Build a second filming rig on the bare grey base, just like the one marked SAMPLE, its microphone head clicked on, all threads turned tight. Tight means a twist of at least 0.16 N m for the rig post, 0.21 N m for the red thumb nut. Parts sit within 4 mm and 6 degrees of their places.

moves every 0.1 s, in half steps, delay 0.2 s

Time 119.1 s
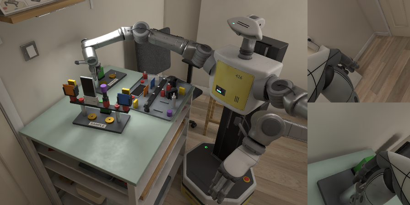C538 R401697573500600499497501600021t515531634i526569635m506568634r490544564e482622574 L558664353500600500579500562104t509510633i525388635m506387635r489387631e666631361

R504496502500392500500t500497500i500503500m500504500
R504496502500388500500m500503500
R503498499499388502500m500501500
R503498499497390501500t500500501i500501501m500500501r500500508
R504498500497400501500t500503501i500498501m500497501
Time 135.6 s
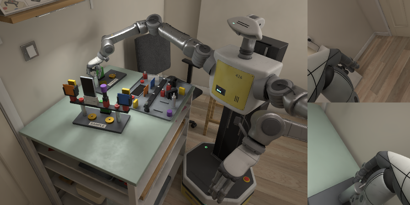C538 R401697573500600501401500489019t516533634i525568635m507567635r489544570e502620608 L558663354500600500579500562104t509510633i525388635m506387635r489387631e666631361

R503496499500502500500t502521493i499489497m499490497r500500497
R504496497500526500500t502523492i498488496m500490496r500500497
R504496497500558500500t502523492i498487496m500490496r500500497e482486474
R502496496500576500500t502524491m500490496r500501497
R501496498502592501500t502525490i498486495m500489495r500501497
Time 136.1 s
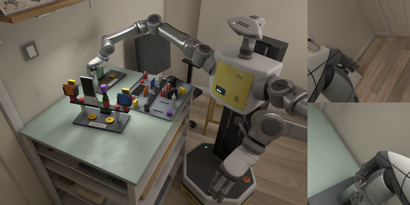C538 R401697574500600499400500503017t516534634i526568635m506566634r490543565e501619607 L558663354500600500579500562104t509510633i525388635m506387635r489387631e666631361

R501496498503608499500t502524491i498487496m500490496r500501497e447492423
R500496500503614499500t501523492i498488496m500491496
R500496500503614499500t501517495i498492498m500493498r500501499
R500496500503614499500t500506498i499498499m500498499r500500501e437522386
R500496500503606499500t500501500i500501500m500501500
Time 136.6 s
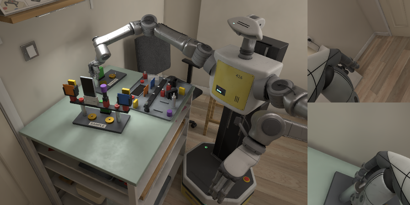C538 R401697573500600499450501587018t516533634i526567635m506565634r489545561e489618588 L558664354500600500579500562104t509510633i525388635m506387635r489387631e666631361

R501496498503568499500t500501500i500501500
R503498499502516501500t500501499i500502500m500501499
R504498502500458500500t500500499i500502500m500501499
R504496505500414500500t500498499i500504500m500502500
R504496502500392500500t500497500m500504500
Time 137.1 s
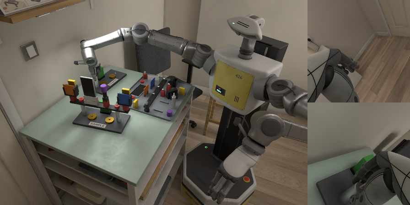C538 R401697573500600500492500600022t515531634i526569635m506568634r489545562e483621578 L558664354500600500579500562104t509510633i525388635m506387635r489387631e667631361

R504496500500386500500m500503500
R503498499500388500500i500501500m500502500r500499501
R504498500499390502500t500501500i500499500m501500501r500499509
R504498502497400501500t501504500i500496500m501497501
R504496502497414501500t501504501
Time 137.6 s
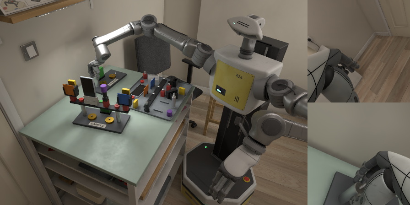C538 R401697573501600501413500548028t515528634i526572635m506572634r490544563e497618602 L558663354500600500579500562104t509510633i525388635m506387635r489387631e666631361

R501496503497428501500i500496500m500496500
R501496503498460504500t501503500i499500500m499500500
Rt501510497i499496499m499495498r500500499
R503496499497498501500t502525491i498489496m499488495r500500497
Rt504534485i498483494m500483492
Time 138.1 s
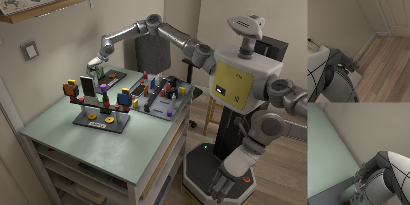C538 R401697573500600501400500490022t515531635i526569635m507569635r489544571e502620608 L558663354500600500579500562104t509510633i525388635m506387635r489387631e666631361

Rt503531486m500486493r500500497
R503496499500510500500t503531488m500486494r500500497
R504496497500540500500t503529488i497485495r500500497
R504496497500568500500t502527490i497486496m499487495r500500497e477484467
R501498498500586500500t502523492i497489497m499489496r500501497
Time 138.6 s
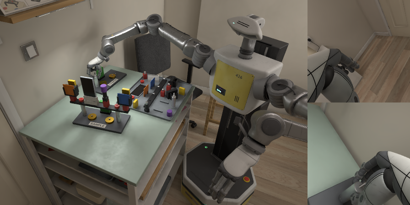C538 R401697574500600500400500496017t516534634i527567635m507567635r489544566e502619608 L558663354500600500579500562104t509510633i525388635m506387635r489387631e666631361

R501496498501600498500t501519493i498490497m499491496r500501497
R500496500503610499500t501516495i498492497m500493497r500501497
R500496500503614499500t501514496i499493498m500494498e437500399
R502496501503616499500t500508498i499497499m500497499
R502496501503616499500t500502499i500501500m499500500r500500501
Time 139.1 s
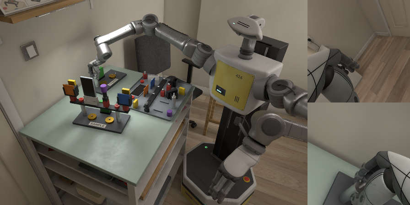C538 R401697573500600499432501573018t516532634i526567635m507566635r489545562e490617591 L558663354500600500579500562104t509510633i525388635m506387635r489387631e666631361

R503498499503592499500t500501499m500501500
R503498499503548499500i500502500m500501500
R504496502500492500500t500501500m500501500
R504496502500438500500t500501500i500502500m500501500
R504496502500402500500t499497500i500504500m500505500
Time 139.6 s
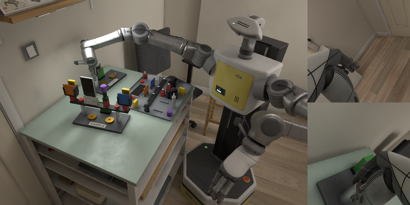C538 R400697573500600500497500600022t515531634i526568635m506568635r489545562e482622576 L558664353500600500579500562104t509510633i525388635m506387635r489387631e667631361

R504496500500390500500t499496500i500505500m500505500r500499504
R504498500500388500500r500499506
R504500502499386502500t500499500r500499506
R502498501497392501500t501504500i500497500m501497500r500499506
R504496500497406501500t501505500m501495500
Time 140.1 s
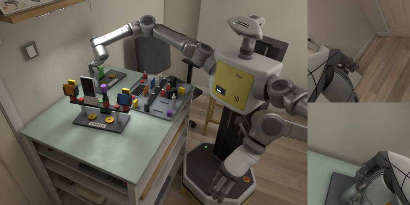C538 R401697573501600501420500559031t515527634i526574635m506573635r489544567e496617599 L558663354500600500579500562104t509510633i525388635m506387635r489387631e666631361

R504496502497416501500i500496500m500495500r500500502
R501496503498440504500t501504500i500496500m500499500
R499496502498470504500i500496500
Rt499500500i499500500m500499500
R502496501t502518494i498493497m499490496r500500498
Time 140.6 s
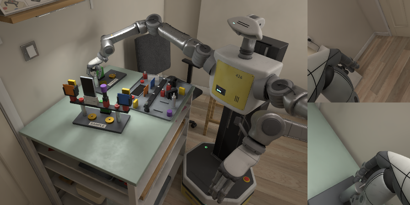C538 R401697573500600501400500491022t515531634i526569635m507569635r490543571e502620608 L558663354500600500579500562104t509510633i525388635m506387635r489387631e666631361

Rt504534486i497485495m499483493r500500497
Rt505540481i498482493m499481491r500500497
R503496499500520500500t504538482r500500497
R503498499500550500500t504537483r500500497e486484476
R503496499500572500500t503534486i497484495m499484493r500500497
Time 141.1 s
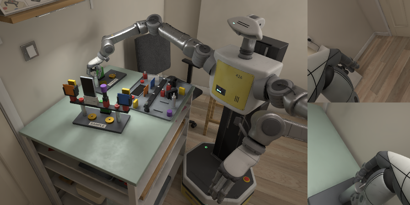C538 R401698573500600500400500491017t516534633i526567635m506567634r490543568e502620608 L558663354500600500579500562104t509510633i525388635m506387635r489387631e666631361

R501496498500588500500t503530488i497486495m499485494r500500497
R500496500502604501500t502526490i497488496m500487495r500501497
R500496500503614499500t501521493i498490497m501490496r500501497
R500496500503616499500t501517495i499493498m500493497e435504394
R502496501503616499500t500508498i500497499m499497499r500499500
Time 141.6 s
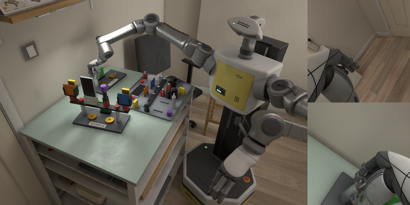C538 R401697573500600499421500562017t516534634i526567635m506566635r490544563e493617595 L558663354500600500579500562104t509510633i525388635m506387635r489387631e666631361

R502496501503614499500t500501500i500501500m499500500r500499502
R502498501503580499500t500501500m500501500
Rt500501499i500501500
R504496502502476501500t500501499i500501500m500501500
R504496502500424500500t500500499i500503500m500502500
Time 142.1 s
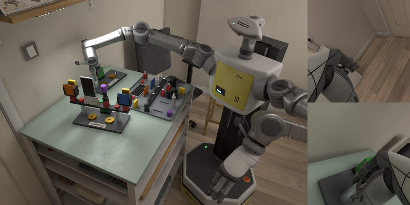C538 R401697573500600500497500600021t515531634i526568635m506568635r490543564e481622574 L558664353500600500579500562104t509510633i525388635m506387635r489387631e666631361

R504496502500396500500t499496499i500505500m500506499r500500501
R504496502499388502500t499496500m500506500r500500504
R504498500499388502500t499496500m501504500r500500505
R503498499499388502500t500499501m501501501r500500506e553496577
R503498499498396499500t501504501i500497501m501496501
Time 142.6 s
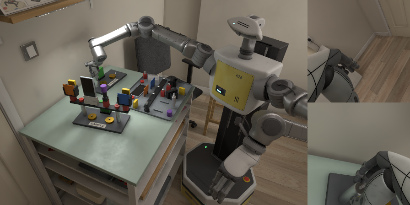C538 R401697573500600500422500562031t515527634i526573635m506574635r490543568e494617596 L558663354500600500579500562104t509510633i525388635m506387635r489387631e666631361

R503496499497410501500m500495500
R503496504496422503500t501505500i500496500m500494500
R500494504498448504500t501505500i500495500m500496500
R501494503498478504500t501510497i499494498m500495498r500500499
Rt502523492i498489496m499490495r500500497
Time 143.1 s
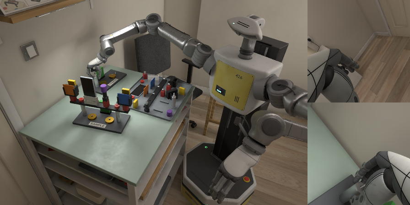C538 R401698573501600501400501494023t515531634i526570636m507569636r490543571e502619608 L558663354500600500579500562104t509510633i525388635m506387635r489387631e666631361

R503496499t503532486i497485494m499486493
Rt503529488i498487495m499488494r500500497
R503494499500504500500t503530488i498485495m500487494r500500497
R503496499500528500500t503529489r500500497
R503496499500558500500t502528489i497486495m500488495r500500497
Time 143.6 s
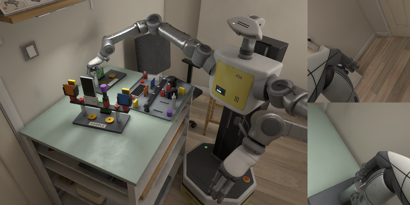C538 R401698573500600500401500489017t516534633i526567635m506566634r490543568e502620608 L558663354500600500579500562104t509510633i525388635m506387635r489387631e666631361

R501496498500578500500t502525491i497487496m499489496r500500497
R501496498501594498500t501522492i497489496m499491496r500501497
R501496498503606499500t501520493i498490497m500492497r500501497e446488420
R500496500502614501500t501518494m500493497
R500494500502614501500t501514496i499493498m500495498
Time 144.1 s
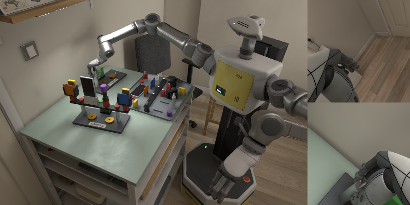C538 R401698573501600499413501550017t516534634i526568635m506567635r490544563e495617597 L558663354500600500579500562104t509510633i525388635m506387635r489387631e666631361

R502496501503616499500t500505499i500498500m500498500r500500501
R502496501503608499500t500501500i500501500m500501500
R503496499503568499500t500501500i500502500
R503498499503516499500t500501499m500501499
R504496502500458500500t500500499i500502500m500501499
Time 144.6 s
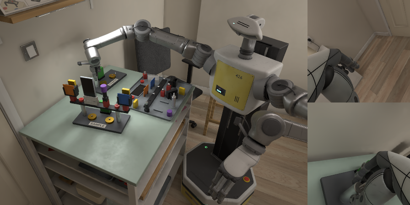C538 R401697573499600499494501600021t515531634i526568635m507568635r490544562e482622575 L558664353500600500579500562104t509510633i525388635m506387635r489387631e666631361

R503496504500414500500t500498499i500503500m500503500e538464571
R504496502500392500500t499497499i500504500m499504500
R504498500500386500500t500497500
R504498500499386502500t500498500i500501500m500501500
R504498500499390502500t500500501i500499500m501500501r500499509
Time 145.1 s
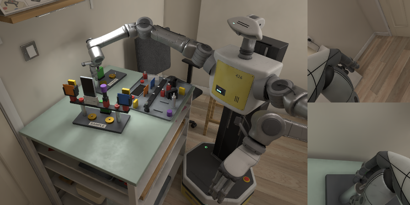C538 R401697573500600500440500580028t515528633i526572635m506572635r490544563e491616592 L558663354500600500579500562104t509510633i525388635m506387635r489387631e667631361

R504496500497400501500t500503501i500496500m501497501
R502496501497412501500m501496500
R501496503497428501500t501505500i500496500m500495500
R501496503498460504500t501505500i499497500m500499500
R501494503498486504500t500507498i499497499m500497498r500500499
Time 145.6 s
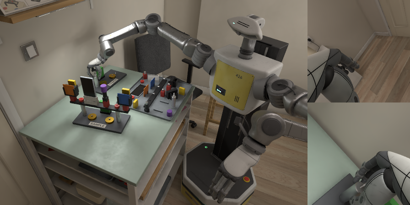C538 R401698573501600501400501502024t515530634i526570635m507570635r490543571e501619607 L558663354500600500579500562104t509510633i525388635m506387635r489387631e666631361

Rt502520493i498491497m500491496r500500497
Rt503532487i498485495m499486494
R503496499498510499500t504534485i498484494m499485493r500500497
R503496499498540499500t503533486m499486494r500500497
R503496499500568500500t503531487m499487494r500500497e477484467
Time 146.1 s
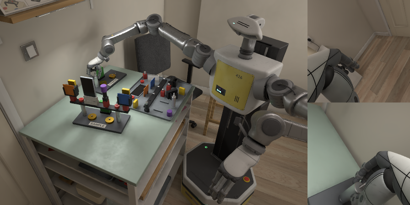C538 R401698573500600500400500490017t516534634i526567635m507567634r490543569e502620608 L558664354500600500579500562104t509510633i525388635m506387635r489387631e666631361

R501496498502582501500t502529488i497486495m499488495r500500497
R500496500502586501500t502526490i497488496m500489496r500500497
R500496500503588499500t502523491i497489496m500491496r500501497
R500496500503590499500t501517494i498492497m500493497
R502496501503590499500t500506498i500497499m500498499r500500501e449502415
